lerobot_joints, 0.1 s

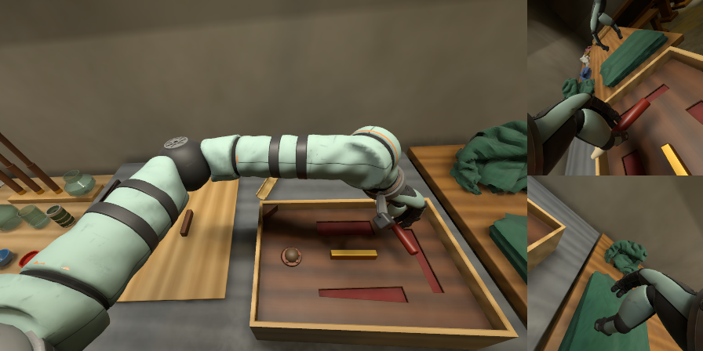R joints 35 83 -11 117 91 -86 65, 519 -362 171, 0 -1 -100, 100 0 0, 50, tips 13 8 105, 18 70 106, 3 70 106. L joints 91 34 -66 97 90 -72 45, 510 -80 141, -1 1 -100, -51 86 1, 11, tips 13 -28 104, 18 -51 105, 3 -52 105. Torso joints 169. Base. Head 23 31. Camera 194 33 529, 65 33 -68, 38 -92 -9
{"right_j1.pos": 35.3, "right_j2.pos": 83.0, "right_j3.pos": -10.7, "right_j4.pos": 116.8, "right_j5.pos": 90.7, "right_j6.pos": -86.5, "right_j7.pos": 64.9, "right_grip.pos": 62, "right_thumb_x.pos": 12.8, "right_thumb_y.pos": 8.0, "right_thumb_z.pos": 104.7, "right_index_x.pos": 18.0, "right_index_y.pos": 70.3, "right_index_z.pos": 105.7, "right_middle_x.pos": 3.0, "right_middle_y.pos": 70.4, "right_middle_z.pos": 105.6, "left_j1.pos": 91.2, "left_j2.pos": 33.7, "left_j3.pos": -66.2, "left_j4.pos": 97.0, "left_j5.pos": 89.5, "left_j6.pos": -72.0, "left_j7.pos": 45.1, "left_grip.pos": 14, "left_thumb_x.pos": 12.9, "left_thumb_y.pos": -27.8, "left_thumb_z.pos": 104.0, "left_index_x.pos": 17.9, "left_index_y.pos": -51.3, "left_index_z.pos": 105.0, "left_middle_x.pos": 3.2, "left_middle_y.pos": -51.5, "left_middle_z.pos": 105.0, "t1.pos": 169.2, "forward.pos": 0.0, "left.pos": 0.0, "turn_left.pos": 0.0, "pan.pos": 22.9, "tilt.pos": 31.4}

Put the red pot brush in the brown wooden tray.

{"right_j1.pos": 35.3, "right_j2.pos": 82.9, "right_j3.pos": -10.8, "right_j4.pos": 116.9, "right_j5.pos": 90.7, "right_j6.pos": -86.5, "right_j7.pos": 65.0, "right_grip.pos": 62, "right_thumb_x.pos": 13.1, "right_thumb_y.pos": 7.6, "right_thumb_z.pos": 104.6, "right_index_x.pos": 18.0, "right_index_y.pos": 70.5, "right_index_z.pos": 105.7, "right_middle_x.pos": 3.0, "right_middle_y.pos": 70.5, "right_middle_z.pos": 105.6, "left_j1.pos": 91.5, "left_j2.pos": 25.9, "left_j3.pos": -66.6, "left_j4.pos": 91.2, "left_j5.pos": 89.9, "left_j6.pos": -69.9, "left_j7.pos": 37.7, "left_grip.pos": 0, "left_thumb_x.pos": 13.7, "left_thumb_y.pos": -40.2, "left_thumb_z.pos": 99.8, "left_index_x.pos": 17.1, "left_index_y.pos": -43.8, "left_index_z.pos": 102.8, "left_middle_x.pos": 3.4, "left_middle_y.pos": -46.5, "left_middle_z.pos": 103.0, "t1.pos": 169.1, "forward.pos": 0.0, "left.pos": 0.0, "turn_left.pos": 0.0, "pan.pos": 22.8, "tilt.pos": 31.4}
